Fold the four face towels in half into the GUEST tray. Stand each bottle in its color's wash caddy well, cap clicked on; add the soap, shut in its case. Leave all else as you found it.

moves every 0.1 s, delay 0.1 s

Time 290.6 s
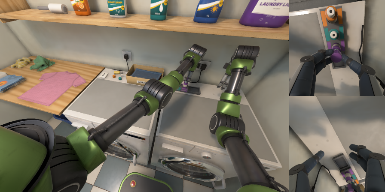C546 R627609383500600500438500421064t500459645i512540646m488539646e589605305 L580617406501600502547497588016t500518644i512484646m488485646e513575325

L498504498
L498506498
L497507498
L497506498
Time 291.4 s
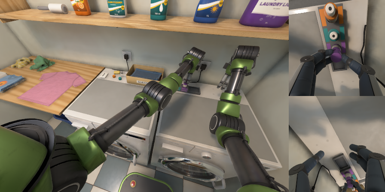C546 R627609383500600500438500421064t500459645i512540646m488539646e589605305 L580620406501600502547497588018t500518645i512483646m488484647e513577325

Lt500503499i500497499m500497499
Lt500503500i500496500m500497500
Lt500503500m500497500
Li500497500m500496500
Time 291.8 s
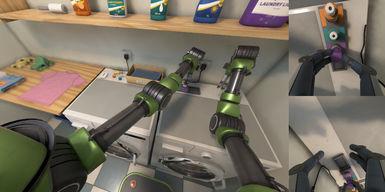C546 R627609383500600500438500421064t500459645i512540646m488539646e589605305 L580621406501600502547497588023t500521644i512480646m488481646e513577325

Li500498500m500496500
Lt500501501i500498500
Lt500502501
Lm500499500
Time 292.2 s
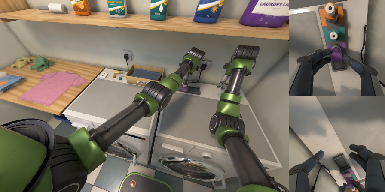C546 R627609383500600500438500421064t500459645i512540646m488539646e589605305 L580621406501600502547497588031t500524645i512477646m488477646e513577325

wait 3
L498495498
L498492498t500499500
L497489498t500499500
L497488497t500499500
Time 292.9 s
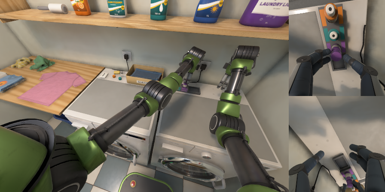C546 R627609383500600500438500421064t500459645i512540646m488539646e589605305 L580619406501600502547497588031t500525645i512477646m488477646e513576325

L497488498t500501500
L497489498t500499500
L498492498t500496499i500502500m500502500
Lt500499500i500501500m500501500
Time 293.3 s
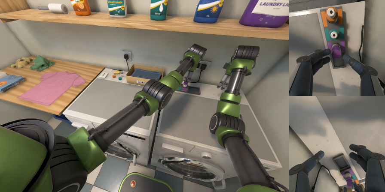C546 R627609383500600500438500421064t500459645i512540646m488539646e589605305 L580616406501600502547497588030t500524645i512477646m488477646e513575325

Lt500496499i500503500m500504500
L497499498t500501500i500500501m500501500
Lt500499500i500502500m500502500
L497499498t500496499i500503499m500503499
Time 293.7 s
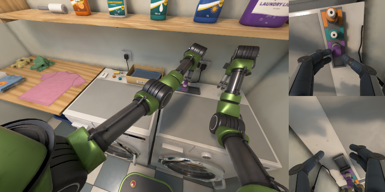C546 R627609383500600500438500421064t500459645i512540646m488539646e589605305 L580615406501600502547497588026t500521645i512478647m488479646e513574325

Lt500499501i500502500m500501500
Lt500496499i500504499m500503499
Lt500499501i500502501m500502501
Lt500496501i500504501m500503501
Lt500497501i500504501m500503501
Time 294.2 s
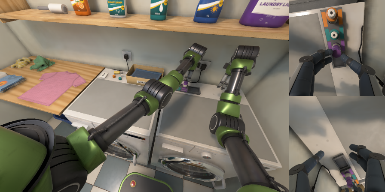C546 R627609383500600500438500421064t500459645i512540646m488539646e589605305 L580615406501600502547497588019t500518645i512482647m488482647e513575325

Lt500496500i500505500m500505500
Lt500494500i500506500m500506500
Li500506500m500506500
Lt500495500i500506500m500505500
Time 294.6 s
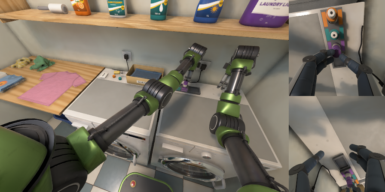C546 R627609383500600500438500421064t500459645i512540646m488539646e589605305 L580615406501600502547497588009t500513646i512487647m488487647e513575325

Lt500495500i500506500m500506500
Lt500495500i500506500m500506500
Lt500495500m500506500
Lt500493496i500507497m500506497
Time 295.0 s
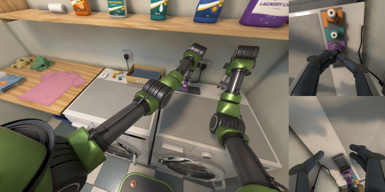C546 R627609383500600500438500421064t500459645i512540646m488539646e589605305 L580615406501600502547497588000t500507646i512494647m488493647e513575325

Lt500485492i500512494m500512494
Lt500484491i500514493m500513493
Lt500486494i500511495m500511496
Lt500494498i500506498m500505498
Lt500500501i500501500m500500501
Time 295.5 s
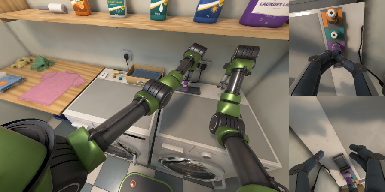C546 R627609383500600500438500421064t500459645i512540646m488539646e589605305 L580615406501600502547497588000t500503644i512497646m488497646e513575325

Lt500501500i500501500m500499500
Lt500501500i500501500
Li500501500
L498500498t500499499i500501499m500501499
L498501498
L498502498t500498500i500502499m500502500
L497502498t500498500
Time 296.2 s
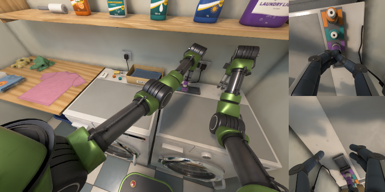C546 R627609383500600500438500421064t500459645i512540646m488539646e589605305 L580615406501600502547497588000t500504644i512496646m488496646e513575325

L497503498
L497502498t500499499i500501499
L498502498t500499500m500501500
hold
